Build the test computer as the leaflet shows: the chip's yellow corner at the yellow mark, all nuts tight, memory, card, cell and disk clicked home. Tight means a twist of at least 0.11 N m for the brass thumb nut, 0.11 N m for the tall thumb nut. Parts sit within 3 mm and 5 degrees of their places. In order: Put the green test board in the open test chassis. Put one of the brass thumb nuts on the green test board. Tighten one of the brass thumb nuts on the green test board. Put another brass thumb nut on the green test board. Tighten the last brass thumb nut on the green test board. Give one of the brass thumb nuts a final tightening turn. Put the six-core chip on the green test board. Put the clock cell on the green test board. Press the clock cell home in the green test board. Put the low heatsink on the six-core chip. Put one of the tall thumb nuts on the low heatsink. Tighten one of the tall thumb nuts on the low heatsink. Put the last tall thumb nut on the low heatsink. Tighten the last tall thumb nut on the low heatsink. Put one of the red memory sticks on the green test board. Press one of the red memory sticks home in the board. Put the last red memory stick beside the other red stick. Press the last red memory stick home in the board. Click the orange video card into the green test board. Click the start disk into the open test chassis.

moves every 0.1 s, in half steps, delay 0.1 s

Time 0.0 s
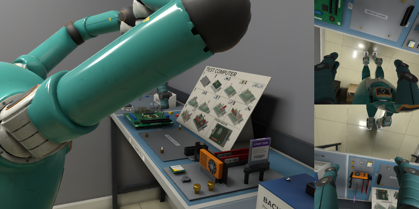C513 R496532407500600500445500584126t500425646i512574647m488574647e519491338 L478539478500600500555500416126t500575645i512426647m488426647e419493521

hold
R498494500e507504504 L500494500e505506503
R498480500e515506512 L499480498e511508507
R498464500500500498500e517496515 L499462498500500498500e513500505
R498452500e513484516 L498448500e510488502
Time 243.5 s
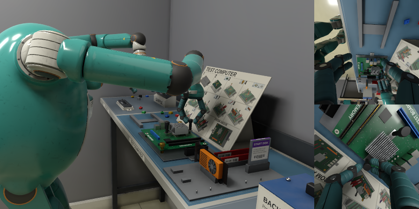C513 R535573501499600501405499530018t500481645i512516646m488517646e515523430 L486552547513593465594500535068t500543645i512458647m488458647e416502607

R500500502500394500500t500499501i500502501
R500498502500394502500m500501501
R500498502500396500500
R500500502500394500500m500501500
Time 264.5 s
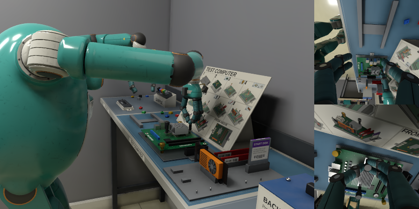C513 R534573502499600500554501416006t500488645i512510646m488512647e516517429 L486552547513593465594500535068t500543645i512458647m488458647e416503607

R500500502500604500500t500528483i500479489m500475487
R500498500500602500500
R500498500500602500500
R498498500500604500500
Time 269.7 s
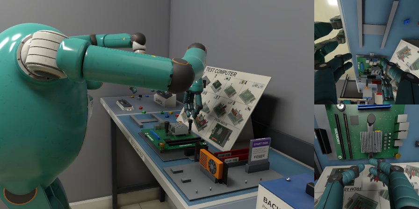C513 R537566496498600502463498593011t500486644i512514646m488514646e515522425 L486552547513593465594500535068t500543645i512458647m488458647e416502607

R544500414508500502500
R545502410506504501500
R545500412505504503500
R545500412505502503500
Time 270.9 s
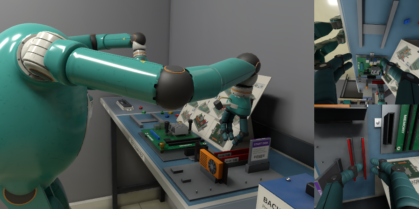C513 R562574448494599514465485593017t500482645i512517647m488517647e510525391 L486552547513593465593500535068t500543645i512458647m488458647e416503607

R500514500
hold
R500502500
hold
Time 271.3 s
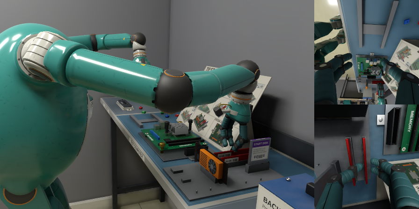C513 R562577448494599513465485593017t500482645i512517647m488517647e510526391 L486552547513593465594500535068t500543645i512458647m488458647e416503607

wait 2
R500510502
R501520502502500500500
R502522500
R502516500500500498500
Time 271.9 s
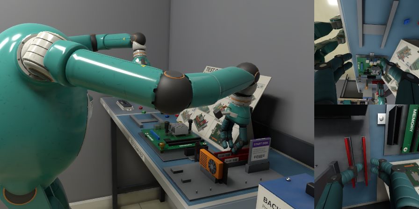C513 R562579449494599514465485593017t500482645i512517647m488517647e510527391 L486552547513593465594500535068t500543645i512458647m488458647e416503607

R502510500500500498500
hold
hold
hold
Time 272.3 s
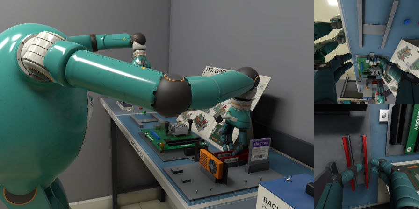C513 R563582449494599514465485592017t500482645i512517647m488517647e510528391 L486552547513593465594500535068t500543645i512458647m488458647e416503607

Rt500504500i500494500m500495500
hold
Rt500505500i500494500m500495500
Rt500505500i500494500m500494500
Rt500504500i500494500m500495500
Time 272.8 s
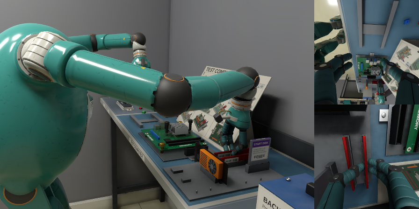C513 R563582449495599514465485592008t500487645i512511647m488512647e510528391 L486552547513593465594500535068t500543645i512458647m488458647e416503607

Rt500505500i500494500m500494500
Rt500501499i500498499m500499499
Rt500514493i500489494m500489495
Rt500527484i500479488m500480489
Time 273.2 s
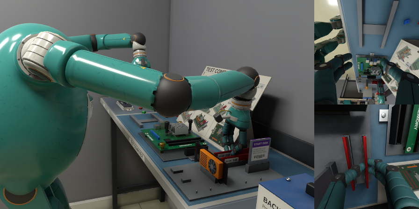C513 R563582449495599514465485592003t500488646i512508647m488509647e510528391 L486552547513593465593500535068t500543645i512458647m488458647e416503607

Rt500534476i500472483m500473484
Rt500533477i500473484
hold
hold
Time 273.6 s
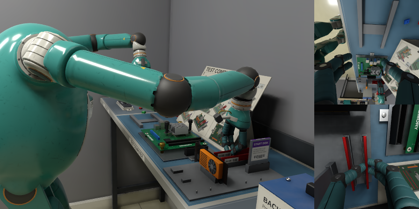C513 R563582449495599514465485593000t500491644i512507646m488507646e510528391 L486552547513593465594500535068t500543645i512458647m488458647e416503607

R500486500t500532479i500472484
R500472500
R500458500
R496452501
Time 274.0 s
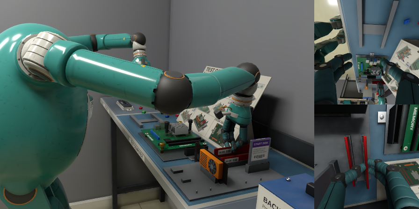C513 R563578449495599514465485592000t500491644i512507646m488507646e510526391 L486552547513593465594500535068t500543645i512458647m488458647e416503607

R483450504
R464454505
R438470515
R419490527
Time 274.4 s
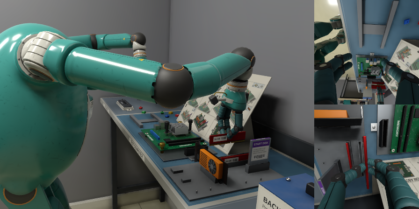C513 R557567450495599514465485592000t500491644i512507646m488507646e510522388 L486552547513593465594500535068t500543645i512458647m488458647e416503607

R418500547
R428498564
R435500577
R443500580
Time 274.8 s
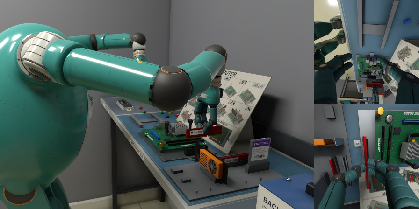C513 R538567463495599514465485593000t500491644i512507646m488507646e510524389 L486552547513593465593500535068t500543645i512458647m488458647e416503607

R450500576
R454506567
R465518549
R480528530502500500500
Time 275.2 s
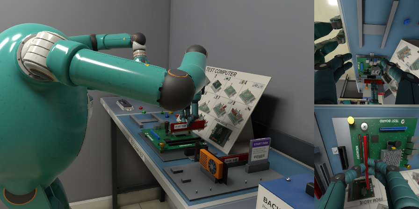C513 R528568477494599514465485593000t500491644i512507646m488507646e512526397 L486552547513593465593500535068t500543645i512458647m488458647e417503607

R493530513
R498524501
R500514500
hold
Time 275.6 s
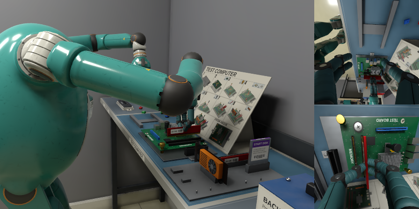C513 R527573479494599514465484592000t500491644i512507646m488507646e512530400 L486552547513593465594500535068t500543645i512458647m488458647e417503607

hold
hold
R500500498
hold
hold
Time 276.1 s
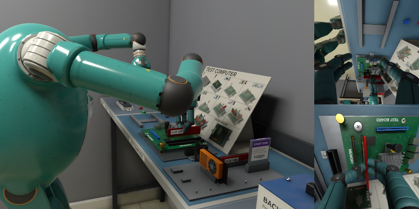C513 R527574479494599515465484592000t500491644i512507646m488507646e512530400 L486552547513593465594500535068t500543645i512458647m488458647e416503607

hold
R500506498494500499500
R499512496490502498500
R499512498
R498510500498500500500
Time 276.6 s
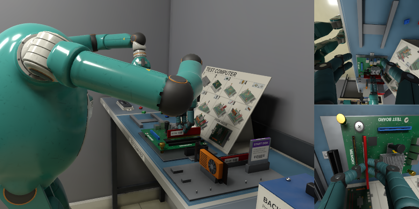C513 R527575479495599511466488593000t500491644i512507646m488507646e512530401 L486552547513593465593500535068t500543645i512458647m488458647e416503607

R498510500
R500508500
R500506498
hold
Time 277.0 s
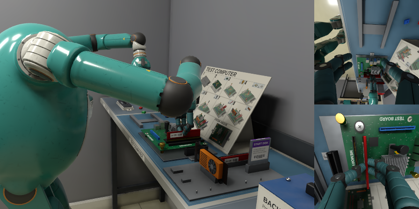C513 R527577479496599510466489593000t500491644i512507646m488507646e512531401 L486552547513593465594500535068t500543645i512458647m488458647e416503607

hold
hold
R500508498
R500512498
R500516498
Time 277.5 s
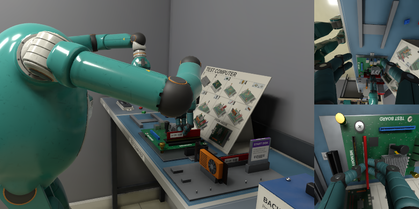C513 R527577479496599511466489593000t500491644i512507646m488507646e512531401 L486552547513593465594500535068t500543645i512458647m488458647e416503607

R501522496
R501526496
R501532494
R502536492
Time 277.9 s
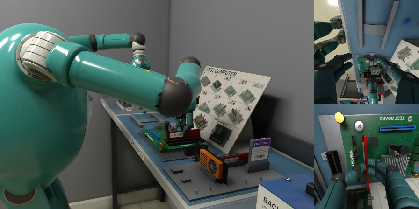C513 R526577479496599511465488593000t500492643i512508646m488508646e512531401 L486552547513593465594500535068t500543645i512458647m488458647e416503607

R502540492
R502540490
R505538487t500526483
R503530486
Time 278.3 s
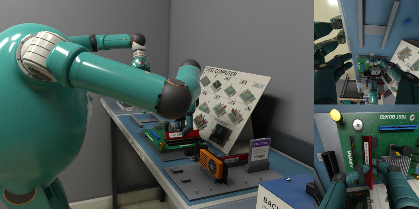C513 R526579479496599512465488593000t500499639i512512648m488513648e511532401 L486552547513593465593500535068t500543645i512458647m488458647e417503607

hold
R503530488
hold
hold
R502520490t500521487i500466481m500467482
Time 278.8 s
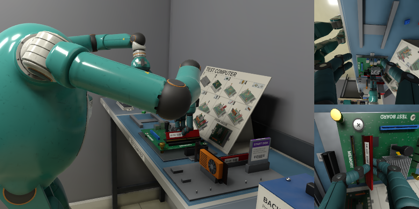C513 R526579479496599512465487593000t500500638i512513648m488513648e511532400 L486552547513593465594500535068t500543645i512458647m488458647e417503607

R502512490
R502510492
R501508494
R501504494
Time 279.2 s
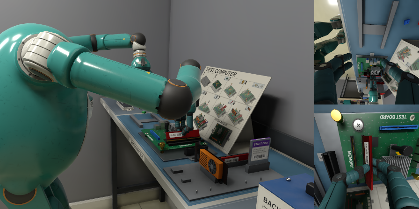C513 R526579479495599511465488593000t500499639i512512648m488513648e512532401 L486552547513593465593500535068t500543645i512458647m488458647e417503607

R501500494
R501498494
R501496494
Rt500523484i500467481
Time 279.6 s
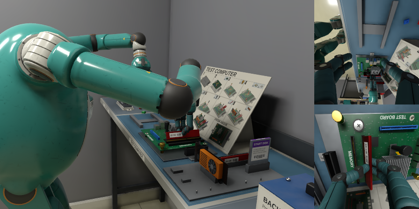C513 R526578479495599511466488593000t500498640i512512648m488513648e512532401 L486552547513593465594500535068t500543645i512458647m488458647e416502607

hold
hold
hold
hold
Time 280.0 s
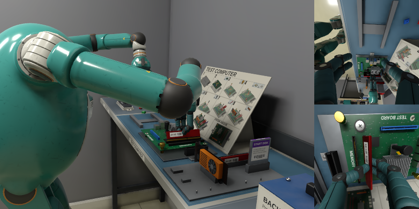C513 R527578479496599510466489593000t500499640i512512648m488513648e512531401 L486552547513593465594500535068t500543645i512458647m488458647e416502607

hold
hold
R498504500
hold
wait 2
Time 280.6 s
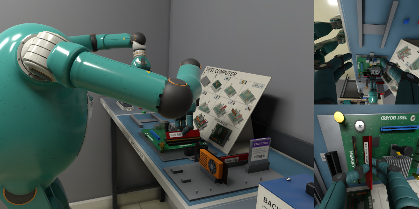C513 R526579478496599510466489593000t500499640i512512648m488513648e512531401 L486552547513593465594500535068t500543645i512458647m488458647e416502607

R500500500
hold
R500506500
R500512498
R500514498
R500516500
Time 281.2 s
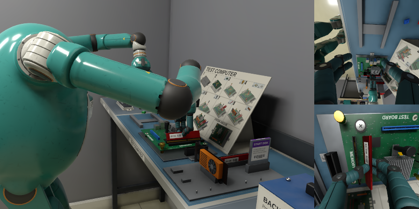C513 R527580478496599510466489593000t500499639i512512648m488513648e511532400 L486552547513593465594500535068t500543645i512458647m488458647e416502607

R500518500
R500522498
R500526498t500522486
R500528498
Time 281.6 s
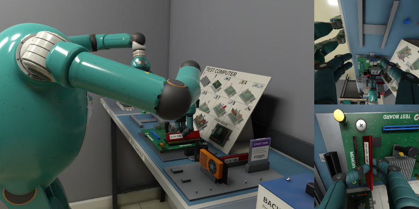C513 R527580478496599511465489593000t500499639i512512648m488513648e511532400 L486552547513593465594500535068t500543645i512458647m488458647e416502607

R500530498
R500532498
hold
hold
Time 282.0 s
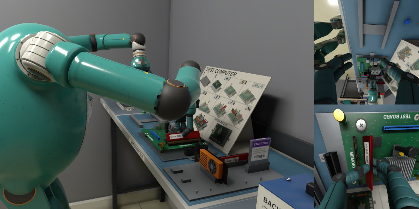C513 R527580478496599511465488593000t500500638i512513648m488513648e511532400 L486552547513593465594500535068t500543645i512458647m488458647e417503607

R500520500
R500512502
R499510504
hold
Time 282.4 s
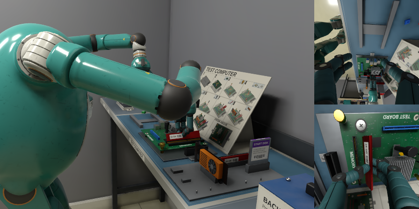C513 R527580478496599510466489593000t500499639i512512648m488513648e511532400 L486552547513593465593500535068t500543645i512458647m488458647e417503607

R499506504
R499502504
R499500504
R499498504
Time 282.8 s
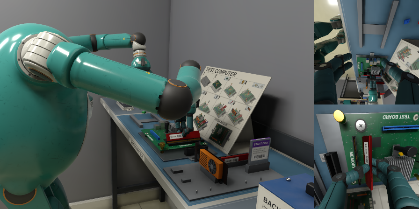C513 R527580478496599510466489593000t500499639i512512648m488513648e511532400 L486552547513593465593500535068t500543645i512458647m488458647e417503607

R499498504
hold
hold
R500496502
R500490502
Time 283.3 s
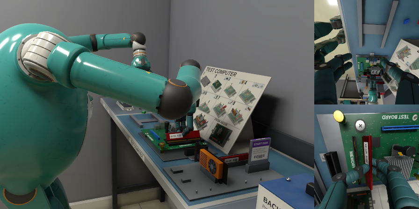C513 R527579478496599510466489593000t500498640i512512648m488513648e512532401 L486551547514593465593500535068t500543645i512458647m488458647e416502607

R500488500
R500490498
R500492498
R500492498
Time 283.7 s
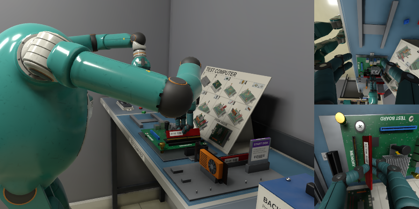C513 R527577478496599510466489593000t500499639i512512648m488513648e512531401 L486552547513593465593500535068t500543645i512458647m488458647e416502607

hold
R500498500
hold
hold
hold
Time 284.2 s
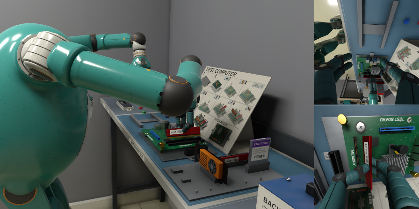C513 R527576478495599510466489593000t500499639i512512648m488513648e512530400 L486552547513593465593500535068t500543645i512458647m488458647e416502607

R500502500508500502500
R500502498515500506500
R501504494523500508500
R503504495527500509500
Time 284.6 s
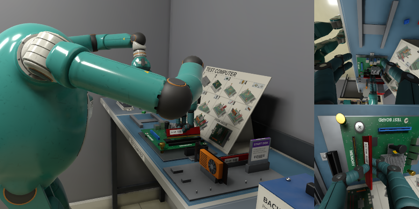C513 R527576478493598518466481592000t500499639i512512648m488513648e511531398 L486552547513593465594500535068t500543645i512458647m488458647e416503607

R501506494527500509500
R501504496525500508500t500523484
R501504496523500508500
R503504497519500507500
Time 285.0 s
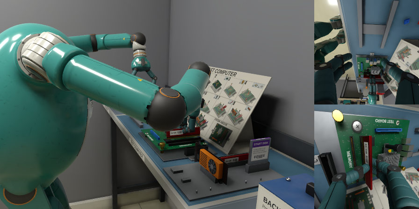C513 R527576478487592537468461586000t500499639i512512648m488513648e507535389 L486552547513593465594500535068t500543645i512458647m488458647e416503607

R502504499513500505500
R500502500508500502500
R500500500504500501500
R500500500
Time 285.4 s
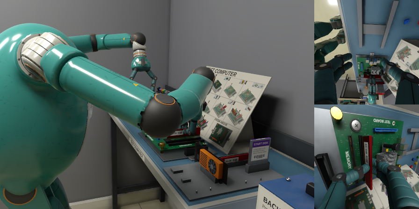C513 R527577477484588545469452582000t500499639i512512648m488513648e504538385 L486552547513593465593500535068t500543645i512458647m488458647e416503607

R500502500502500500500
hold
hold
hold
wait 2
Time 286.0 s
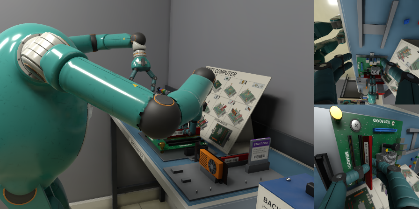C513 R527577477484587546469451582000t500499639i512512648m488513648e504538385 L486552547513593465594500535068t500543645i512458647m488458647e416503607

R500498498
hold
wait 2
R500504500504500501500
R500508498508500502500
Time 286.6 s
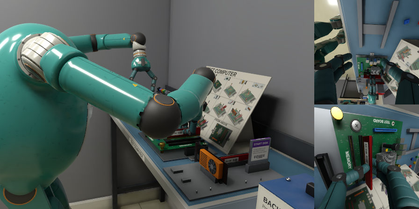C513 R527577477484587546469451582000t500499639i512512648m488513648e504538384 L486552547513593465594500535068t500543645i512458647m488458647e416503607

R501510496508500502500
R500508498
R500506500
R500506502
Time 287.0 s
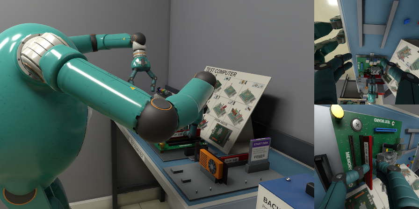C513 R528578477483585550470447579000t500499639i512512648m488513648e502540383 L486552547513593465594500535068t500543645i512458647m488458647e416503607

R500506500
hold
R500502500
hold
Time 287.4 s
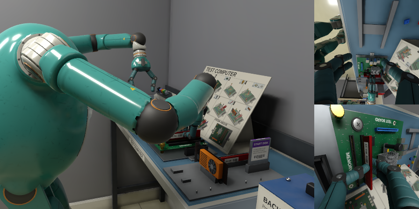C513 R527579477483585550470447579000t500499639i512512648m488513648e502540383 L486552547513593465594500535068t500543645i512458647m488458647e416503607

hold
R500502500
hold
R502502500
hold
R500502500
hold
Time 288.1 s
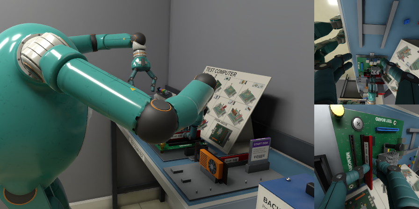C513 R528580477483585550470447579000t500499639i512512648m488513648e502540383 L486552547513593465594500535068t500543645i512458647m488458647e416503607

hold
Rt500493501i500511500m500511500
Rt500484502i500514500m500514500
Rt500481502i500514499m500513499
Rt500484502i500510499m500510499
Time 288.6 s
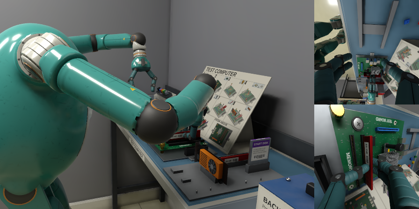C513 R528580477483585550470447580007t500494639i512518648m488518648e502541383 L486552547513593465594500535068t500543645i512458647m488458647e417503607

Rt500498503i500500499m500500499
Rt500505504i500496500m500496500
Rt500509504i500495500m500495500
Rt500507503m500496500
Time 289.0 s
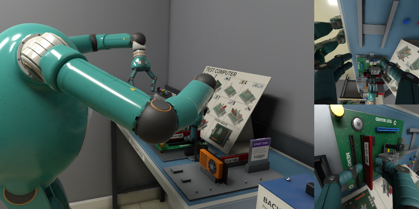C513 R528580477483585550470447579024t500484643i512524647m488525647e502541383 L486552547513593465594500535068t500543645i512458647m488458647e416503607

Rm500498500
hold
Rt500501500i500500499
hold
Rt500491500i500496500m500497500
